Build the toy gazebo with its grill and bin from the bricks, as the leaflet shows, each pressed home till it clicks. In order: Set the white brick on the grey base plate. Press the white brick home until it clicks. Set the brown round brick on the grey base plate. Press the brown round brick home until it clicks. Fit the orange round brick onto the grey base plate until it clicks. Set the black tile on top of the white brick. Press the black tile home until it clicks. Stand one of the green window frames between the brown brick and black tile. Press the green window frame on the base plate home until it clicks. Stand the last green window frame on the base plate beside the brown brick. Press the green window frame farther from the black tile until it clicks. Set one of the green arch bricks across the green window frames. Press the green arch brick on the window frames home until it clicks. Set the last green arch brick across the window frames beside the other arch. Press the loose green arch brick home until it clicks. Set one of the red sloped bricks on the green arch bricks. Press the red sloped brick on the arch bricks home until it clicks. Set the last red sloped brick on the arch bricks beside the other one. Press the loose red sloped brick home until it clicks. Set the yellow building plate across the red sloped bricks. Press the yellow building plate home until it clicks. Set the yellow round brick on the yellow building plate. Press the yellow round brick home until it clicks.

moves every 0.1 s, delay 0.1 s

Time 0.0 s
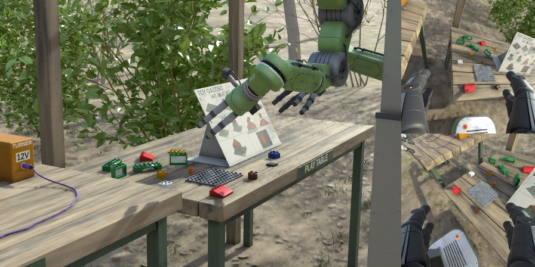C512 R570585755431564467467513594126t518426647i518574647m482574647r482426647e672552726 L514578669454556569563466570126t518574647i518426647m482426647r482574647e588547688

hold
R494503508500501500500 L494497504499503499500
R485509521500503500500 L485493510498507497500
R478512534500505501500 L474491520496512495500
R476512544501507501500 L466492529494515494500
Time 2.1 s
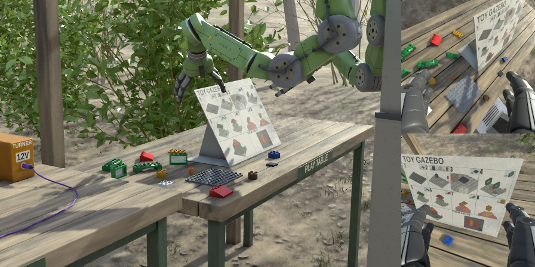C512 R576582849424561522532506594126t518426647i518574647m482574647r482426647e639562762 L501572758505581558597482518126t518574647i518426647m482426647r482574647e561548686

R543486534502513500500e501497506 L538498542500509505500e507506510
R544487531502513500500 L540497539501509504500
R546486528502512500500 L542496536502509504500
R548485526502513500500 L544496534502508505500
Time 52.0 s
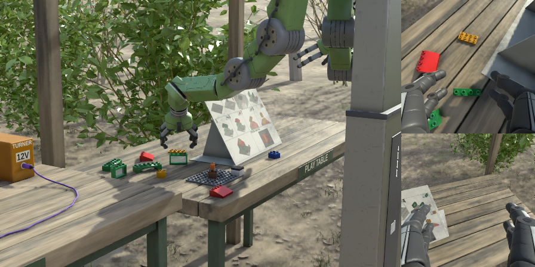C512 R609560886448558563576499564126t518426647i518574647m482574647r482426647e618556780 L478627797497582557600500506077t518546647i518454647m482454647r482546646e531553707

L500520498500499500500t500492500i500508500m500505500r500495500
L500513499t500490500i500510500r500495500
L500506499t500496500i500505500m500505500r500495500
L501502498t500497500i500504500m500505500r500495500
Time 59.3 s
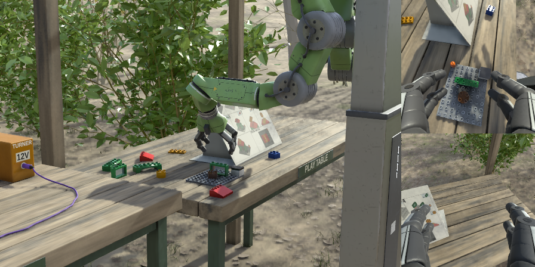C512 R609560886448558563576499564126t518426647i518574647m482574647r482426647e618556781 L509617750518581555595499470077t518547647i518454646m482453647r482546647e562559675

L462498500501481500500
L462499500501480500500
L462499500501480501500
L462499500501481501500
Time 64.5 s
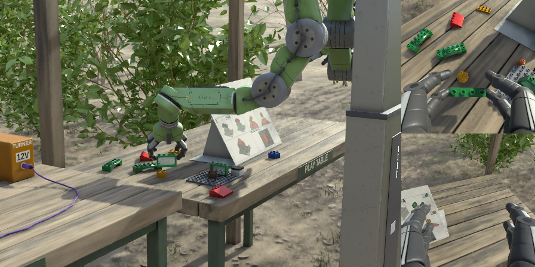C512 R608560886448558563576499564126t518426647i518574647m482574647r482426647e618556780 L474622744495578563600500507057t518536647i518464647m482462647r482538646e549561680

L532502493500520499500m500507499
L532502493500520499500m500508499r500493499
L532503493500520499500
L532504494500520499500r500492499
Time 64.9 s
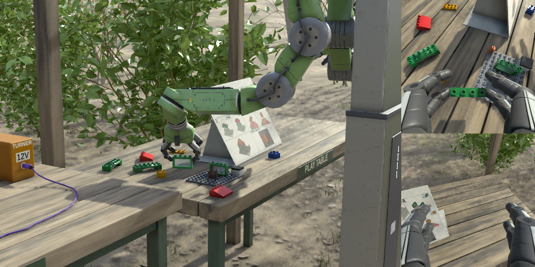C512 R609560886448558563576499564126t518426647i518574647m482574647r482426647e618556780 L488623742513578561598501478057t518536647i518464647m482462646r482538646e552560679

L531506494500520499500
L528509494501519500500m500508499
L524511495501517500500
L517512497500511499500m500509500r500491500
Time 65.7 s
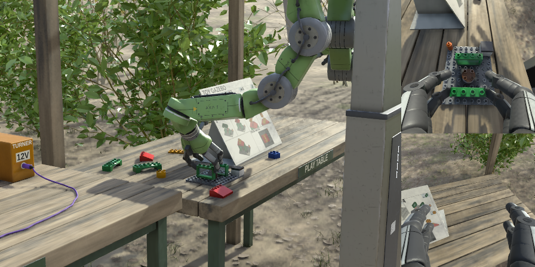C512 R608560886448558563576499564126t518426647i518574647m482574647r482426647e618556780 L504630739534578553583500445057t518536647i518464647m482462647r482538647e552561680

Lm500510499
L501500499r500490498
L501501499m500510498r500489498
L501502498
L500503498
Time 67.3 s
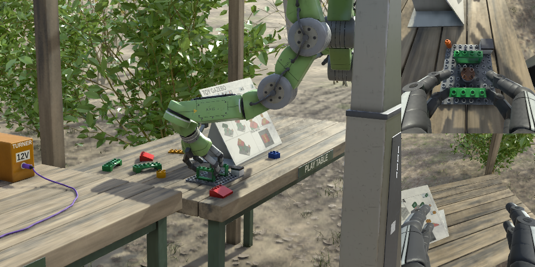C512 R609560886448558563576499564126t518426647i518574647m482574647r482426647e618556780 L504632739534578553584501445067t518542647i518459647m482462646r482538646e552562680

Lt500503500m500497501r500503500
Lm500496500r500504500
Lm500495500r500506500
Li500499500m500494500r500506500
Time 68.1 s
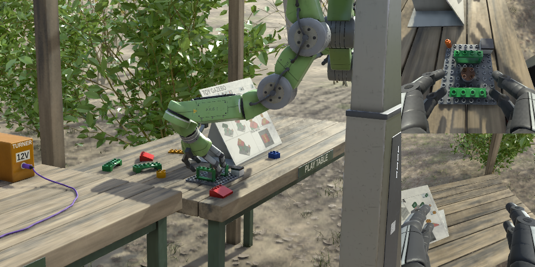C512 R609560886448558563576499564126t518426647i518574647m482574647r482426647e618556780 L504632739534578553584500445083t518550647i518451647m482451647r482549646e552562680

Lr500501500
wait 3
L501489499t500496500i500503500m500502500r500497500
L500480500t500495500i500506500m500505500r500494500
L495480503t500488499i500517499m500517499r500482499
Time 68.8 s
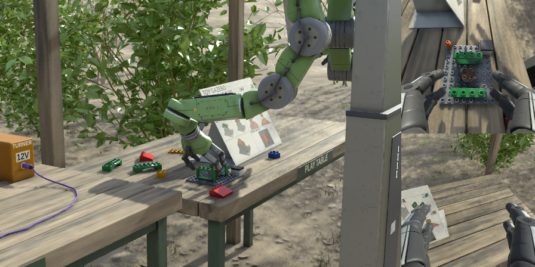C512 R608560886448558563576499564126t518426647i518574647m482574647r482426647e618556780 L504628739534578553584501445078t518547647i518453647m482452647r482547646e553561679

L489487507t501500500i500502500m500502500r500497500
L479494514t500502500i500496500m500497500r500504500
L474500517
L480504512
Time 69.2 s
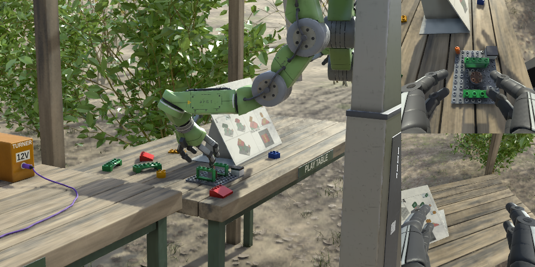C512 R609560886448558563576499564126t518426647i518574647m482574647r482426647e618556780 L497625744535578553583500445075t519546647i518455647m482455647r482545646e545560683

L492507504
L501509499
L504510498
L505512497
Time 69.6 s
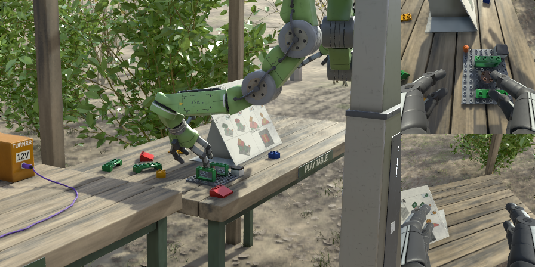C512 R609560886448558563576499564126t518426647i518574647m482574647r482426647e618556780 L494627745534578553584500445076t518546647i518454647m482454647r482545646e542560684

L505512498
L505512497r500503502
L504511497
L503507497
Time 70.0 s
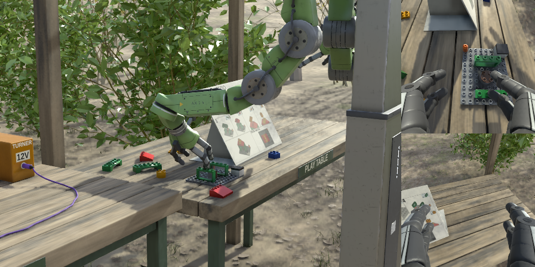C512 R609561886448558563576499564126t518426647i518574647m482574647r482426647e618556780 L494628746535578552584499445076t518546647i518454647m482454647r482545645e541559684

L503501497r500504503
L502492497
L501483498
L500484499
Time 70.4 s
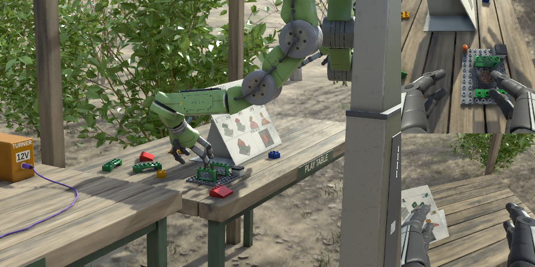C512 R608561886448558563576499565126t518426647i518574647m482574647r482426647e618556781 L494625745535578552584499445076t518546647i518454647m482454647r482548648e542559684

Lr500499499
hold
hold
L495492503500497500500t500504500i500497500m500496500r500502499
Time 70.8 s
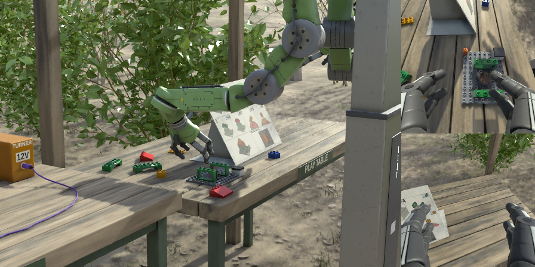C512 R609560886448558563576499564126t518426647i518574647m482574647r482426647e618556780 L495623745534578553584500445076t518546647i518454647m482454647r482547647e543559683

L489486507499493500500t500509500i500491500m500491500r500508500
L482486513499487501500t500514500i500486500m500486500r500513500
L477491516498483501500t500513500i500487500m500487500r500513500
L474495518498481501500
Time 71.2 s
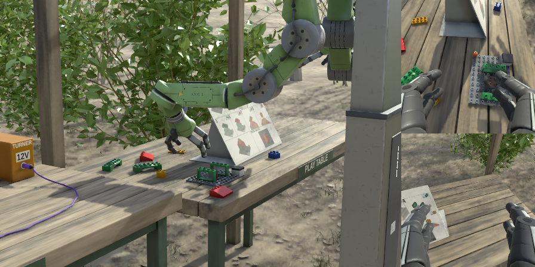C512 R609560886448558563576499564126t518426647i518574647m482574647r482426647e618556780 L487618750525579556591500460102t518559647i518441647m482441647r482558647e542558684

L474498519498480501500
L474499519498480501500
L474500518497480501500
L474502518497480501500
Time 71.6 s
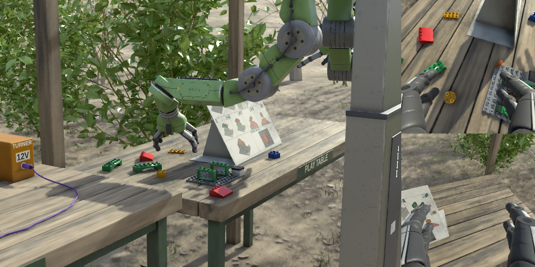C512 R608560886448558563576499564126t518426647i518574647m482574647r482426647e618556780 L476618759508581558599499487109t518563647i518438647m482438647r482562647e539557687

L474503519498481501500
L474503519498481501500
L474503519497480501500
L475505519497480500500
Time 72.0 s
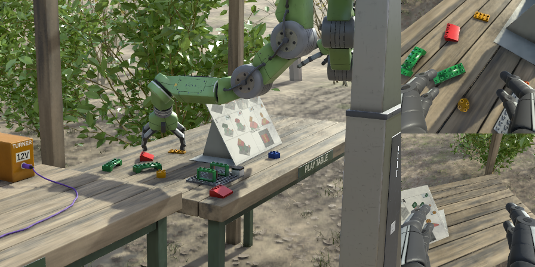C512 R609560886448558563576499564126t518426647i518574647m482574647r482426647e618556780 L464620767492584554599500514109t518563647i518438647m482438647r482562647e534556692

L474505519498480500500
L476508517498481500500
L478509516498483500500
L484511511498487500500
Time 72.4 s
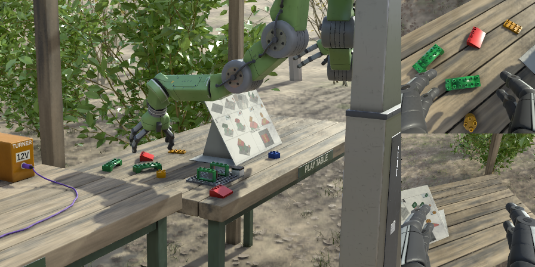C512 R609560886448558563576499564126t518426647i518574647m482574647r482426647e618556780 L454623774480585548592500540109t518563647i518438647m482438647r482562647e527552700

L490511507499491500500
L496508502
hold
hold
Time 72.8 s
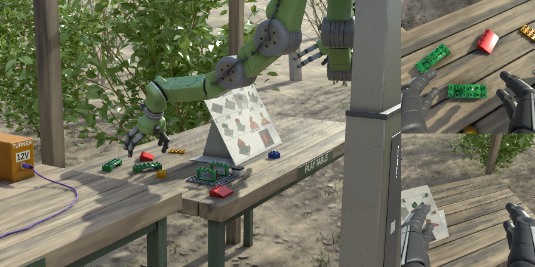C512 R609560886448558563576499564126t518426647i518574647m482574647r482426647e618556780 L450626777476586545588500547109t518563647i518438647m482438647r482562647e525551703

hold
L500508498
L500517498
L501523498500499500500
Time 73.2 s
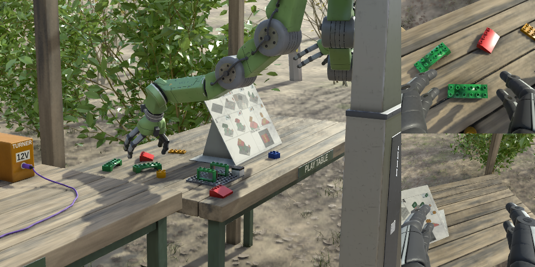C512 R609560886448558563576499564126t518426647i518574647m482574647r482426647e618556780 L451630776476586545588500547109t518563647i518438647m482438647r482562647e524551703

L501523499t500496500i500502500m500502500r500498500
L501520498t500494500i500508500m500507500r500495500
L500513498i500509500m500509500
L501506498t500497500i500504500m500504500r500495500
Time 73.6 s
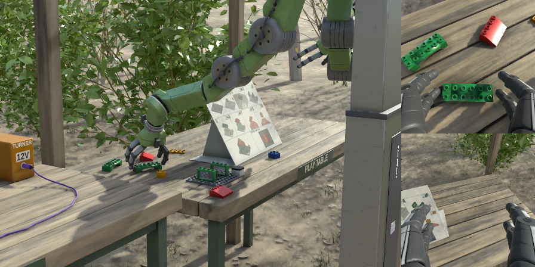C512 R608560886448558563576499564126t518426647i518574647m482574647r482426647e618556780 L451638776476586545588500548098t518558647i518444647m482444647r482558647e522551705

L501501499i500503500m500504500r500495500
Lt500498500i500502500r500495500
Lt500497500
Lt500498500i500501500m500500499r500499500
L500498499t500494501i500511501m500511501r500489501
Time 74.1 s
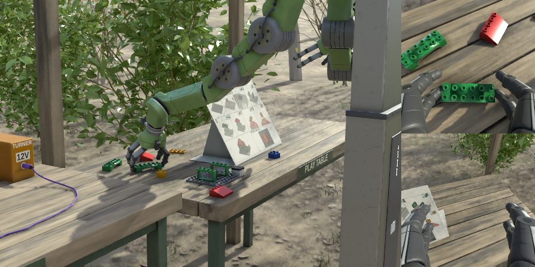C512 R609560886448558563576499564126t518426647i518574647m482574647r482426647e618556780 L451638776476586545588500548091t518554647i518447647m482445647r482555646e522551705

L502488498500499500500t500486501i500523500m500524500r500476500
L505477497500497500500t500481500i500530497m500532498r500468498
L515468492500494500500t500504499i500491499m500501500r500499500e528512482
L525465486500491500500
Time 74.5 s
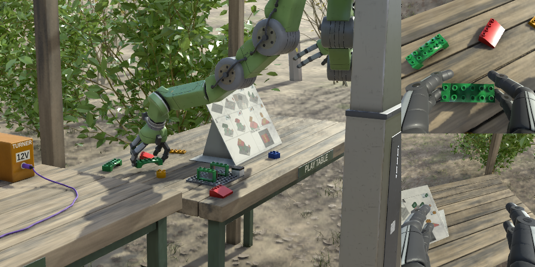C512 R608560886448558563576499564126t518426647i518574647m482574647r482426647e618556780 L453630775474586544586500551056t518540647i518469646m482447647r482553647e528554701

L535470480500489500500
L540477478501488500500r500497500
L544486476500488500500
L545490476500488500500m500503500r500496500
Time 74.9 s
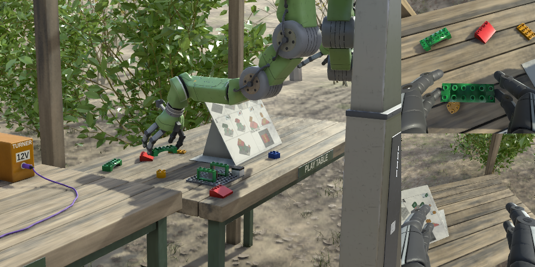C512 R609560886448558563576499564126t518426647i518574647m482574647r482426647e618556780 L469620766466586539576500565088t518552646i518448647m482445646r482554646e546558689

L546494476500489499500
L546496475500489499500m500504500r500496500
L546499475500489500500r500496500
L546503475500489500500m500505500r500495500
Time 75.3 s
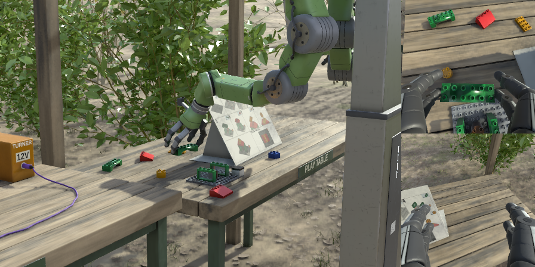C512 R609560886448558563576499565126t518426647i518574647m482574647r482426647e618556781 L488618756461586533565500576088t518552646i518448646m482445646r482554646e560558675

L541508478500489500500
L534511482500491500500m500506500
L522514488500494500500
L511514493m500506501r500494501
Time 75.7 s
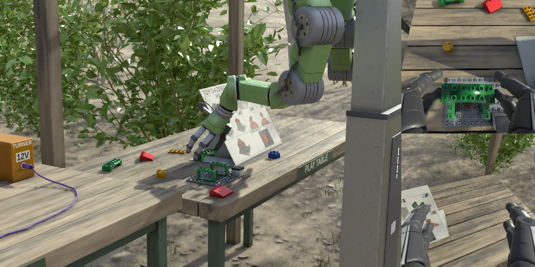C512 R609560886448558563576499564126t518426647i518574647m482574647r482426647e618556781 L502622749456585528554501584088t518552646i518448646m482446646r482554646e566557665

L504510497500499499500m500506501
hold
Lm500507501r500493501
hold
hold
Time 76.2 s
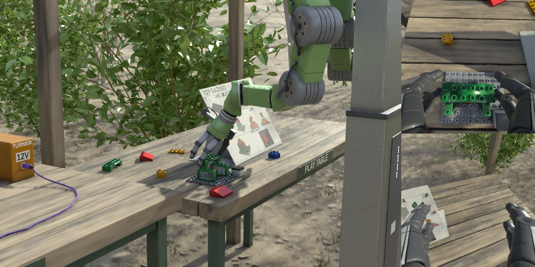C512 R609560886448558563576499564126t518426647i518574647m482574647r482426647e618556780 L503625748457586527554500584088t518552646i518448646m482446647r482554647e566557664

L499501500m500508500
L499502500r500492500
L500503500
L500504499m500508501
L500504499r500491500
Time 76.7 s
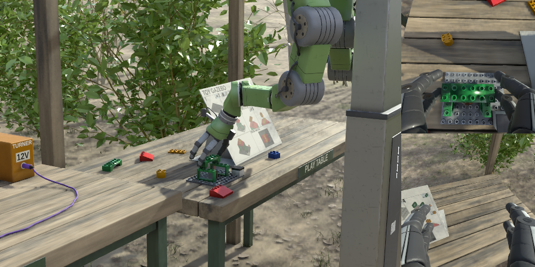C512 R609560886448558563576499564126t518426647i518574647m482574647r482426647e618556780 L502626749457586527554500584088t518552646i518448646m482446646r482554646e566558665

L500503498m500509501
hold
Lr500491501
L500502499m500510501
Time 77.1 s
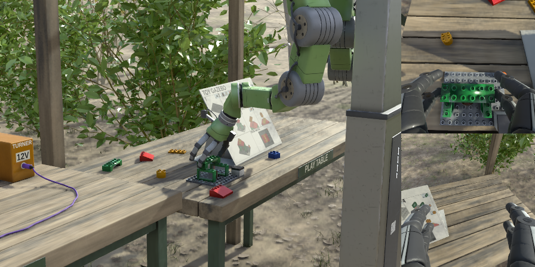C512 R609560886448558563576499564126t518426647i518574647m482574647r482426647e618556780 L502627749457586527554500584088t518552646i518448646m482446646r482554646e566558665

hold
Lt500503500i500497500m500507501r500494501
L500501499t500509500i500491500m500501502r500500502
L500500499t500510500i500490500m500498502r500503502
L500500499m500496502r500504502
Lm500495500r500505500
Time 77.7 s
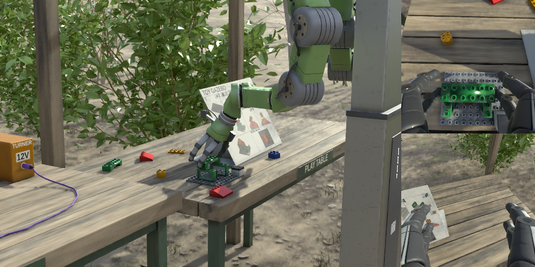C512 R609560886448558563576499564126t518426647i518574647m482574647r482426647e618556780 L502627749457586527554500584106t518561647i518439647m482444648r482556648e566558665

Lm500495499r500505499
Lm500496498
L500498499r500503499
L500490499m500498499
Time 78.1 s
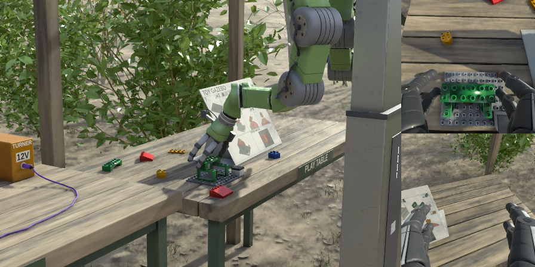C512 R609560886448558563576499564126t518426647i518574647m482574647r482426647e618556781 L502627749457586527554500584109t518563647i518438647m482439647r482561647e566558665

L499482498
L496483491
L490487483
L482495471
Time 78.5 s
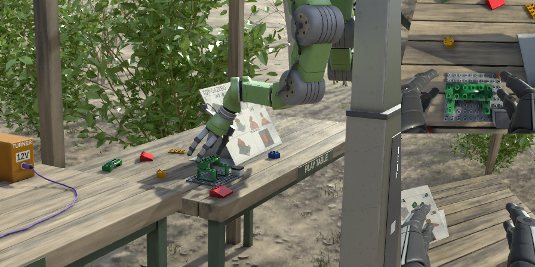C512 R609560886448558563576499564126t518426647i518574647m482574647r482426647e618556780 L501621746457586527554500584109t518563646i518438647m482438647r482563647e568556663

L476500465
L483506473
L494509488
L500511497
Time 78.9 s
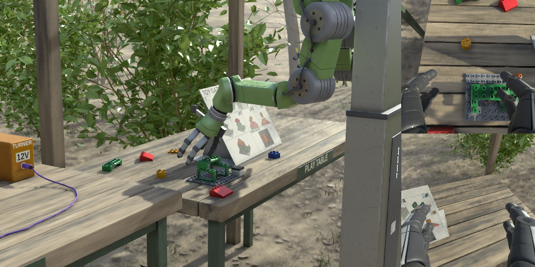C512 R609560886448558563576499565126t518426647i518574647m482574647r482426647e618556781 L494622735457586528554500584109t518563646i518438647m482438647r482563647e573556662

L500512498
L501514496
L501515495
L501517495r500499501
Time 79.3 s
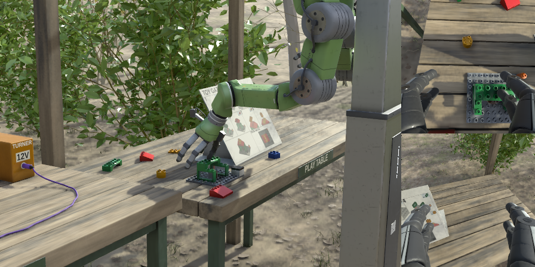C512 R609560886448557563576499565126t518426647i518574647m482574647r482426647e618556780 L494624735457585530554498584109t518563646i518438647m482438647r482564646e573556663

L502520494r500498501
Lr500497502
L503517495
L503510498r500495503
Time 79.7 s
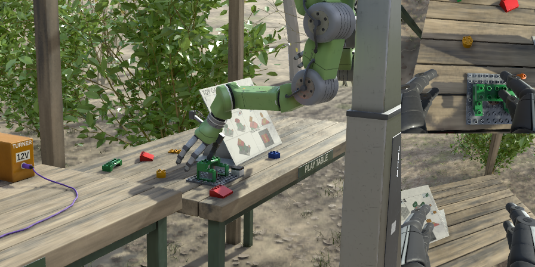C512 R609560886448557563576499565126t518426647i518574647m482574647r482426647e618556780 L494625735458585533554494584109t518563646i518438647m482438647r482565645e574556663

R498500501e500499500 L502501500e495504498
L502490501r500495503
L501482501
L499483501r500499501
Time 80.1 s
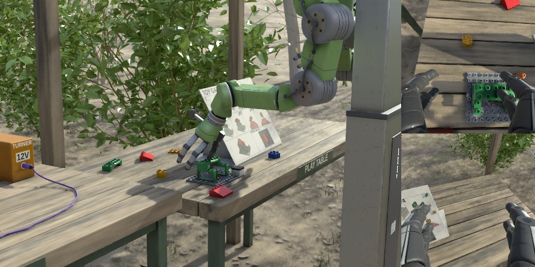C512 R609561886448558563576499564126t518426647i518574647m482574647r482426647e618556780 L494622735458586529553498584109t518563646i518438647m482438647r482561647e573556662

L500493499r500502499
hold
hold
L490492502500499500500
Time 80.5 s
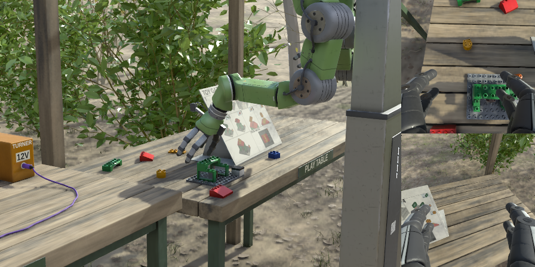C512 R609560886448558563576499564126t518426647i518574647m482574647r482426647e618556780 L494619736457586528554500584109t518563646i518438647m482438647r482562647e573556662

L479486506500498501500
L464489511501495501500
L454498513501493502500
L448503515501492502500
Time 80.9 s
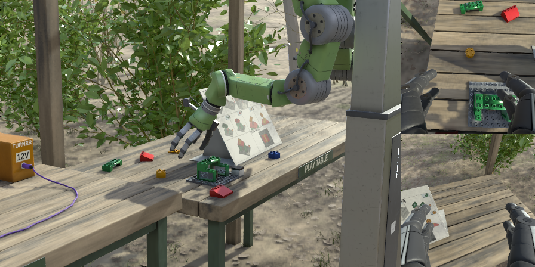C512 R609560886448558563576499564126t518426647i518574647m482574647r482426647e618556780 L483615739455585526550500587109t518563646i518438647m482438647r482562647e566558671

L447506515501492502500
L447508515501492502500
L448511514501492502500
L450512514501492503500
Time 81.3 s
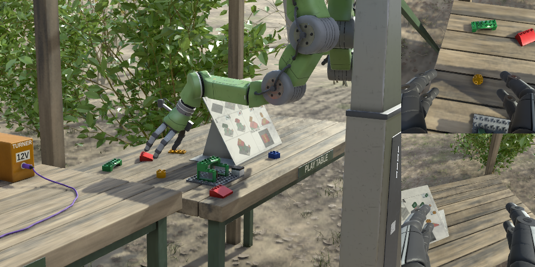C512 R608560886448558563576499564126t518426647i518574647m482574647r482426647e618556780 L461618745450584522540500592109t518563646i518438647m482438647r482562647e550559684

L454513513501493503500
L464514510501494502500
L474514506501496501500
L487510503
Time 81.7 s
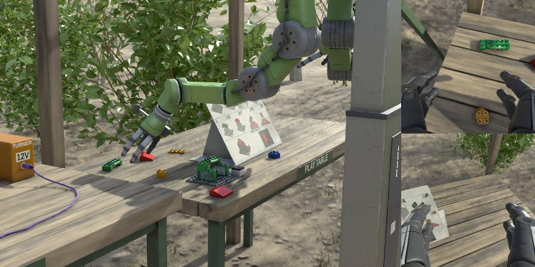C512 R608560886448558563576499564126t518426647i518574647m482574647r482426647e618556780 L443624750446582517531500595109t518563646i518438647m482438647r482562647e537557694

L496503500500499501500
hold
L501499499
B500499500
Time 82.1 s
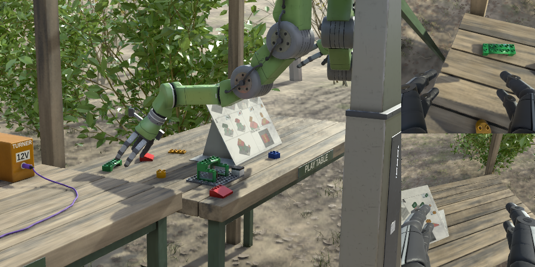C512 R609560886448558563576499564126t518426647i518574647m482574647r482426647e618556780 L441626751445582517529500596109t518563646i518438647m482438647r482562647e536557695

B500492500
B500479500
B500468500
B500466500
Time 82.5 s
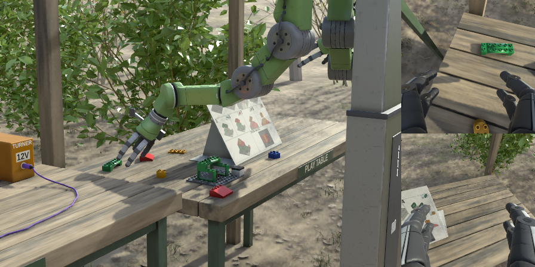C512 R610559889448557563576498564126t518426647i518574647m482574647r482426647e622556786 L443626754445582517529499596109t518563646i518438647m482438647r482562647e539557701

B500474500
B502488500
B509499500
B521503500
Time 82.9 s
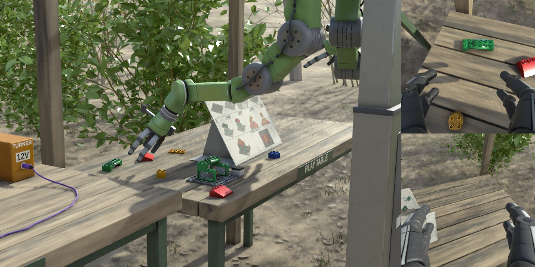C512 R617562901447558562576500565126t518426647i518574647m482574647r482426647e624556793 L450625765444582516529501596109t518563646i518438647m482438647r482562647e542557707

B534502500
B544501500
B550500500
B551499500
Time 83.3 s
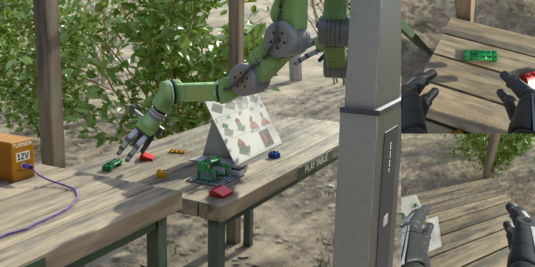C512 R602559904448557563576498565126t518426647i518574647m482574647r482426647e610556801 L435626769445582517529500596109t518563646i518438647m482438647r482562647e527557716

B547498500
B539499500
B528500500
B515501500
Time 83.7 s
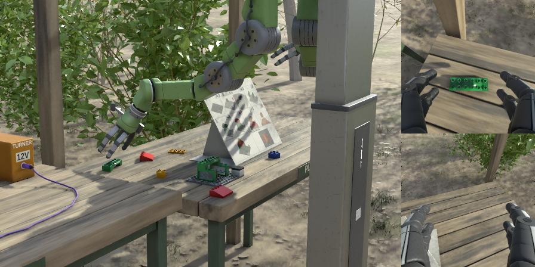C512 R587561917448558563576499565126t518426647i518574647m482574647r482426647e596556810 L419626781445582516529501596109t518563646i518438647m482438647r482562647e514557725

hold
hold
hold
hold
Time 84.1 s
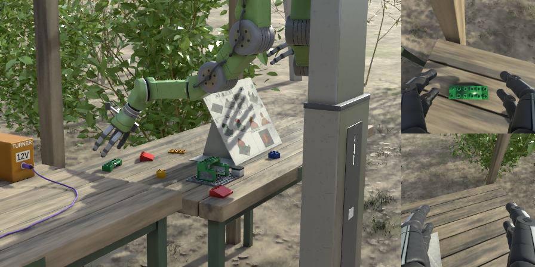C512 R586560916448557563576499564126t518426647i518574647m482574647r482426647e595556811 L418625781445582517529500596109t518563646i518438647m482438647r482562647e513557725

hold
hold
hold
hold
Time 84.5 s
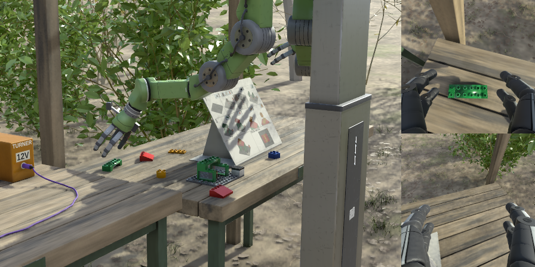C512 R585561917448558563576499564126t518426647i518574647m482574647r482426647e595556811 L418626782445582516529500596109t518563646i518438647m482438647r482562647e512557725

hold
hold
L501508499
L500518500
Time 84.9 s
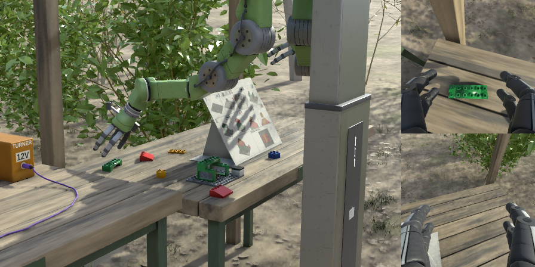C512 R586560917448558563576499564126t518426647i518574647m482574647r482426647e595556811 L418626781445582517529500596109t518563646i518438647m482438647r482562647e512557726

L500524500
L501523500t500496500i500503500m500503500r500498500
L502519499t500494500i500505500m500505500r500492500
L501513498i500505500m500505500r500490500
